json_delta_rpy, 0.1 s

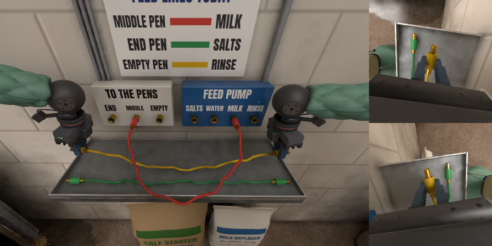R 550 -303 951, 3 -21 -98, -99 -14 0, 20. L 516 386 962, 1 20 -98, 100 -5 0, 20. Camera 147 6 1356, 81 4 -59, 6 -100 0

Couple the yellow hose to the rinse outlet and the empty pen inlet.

{"right": {"position": {"x": 2.6, "y": 3.9, "z": 14.0}, "rotation": {"roll": 0.1, "pitch": 0.0, "yaw": 6.3}, "grip": 0.00}, "left": {"position": {"x": 2.8, "y": -15.3, "z": 20.2}, "rotation": {"roll": 0.0, "pitch": -0.1, "yaw": -6.0}, "grip": 0.00}}
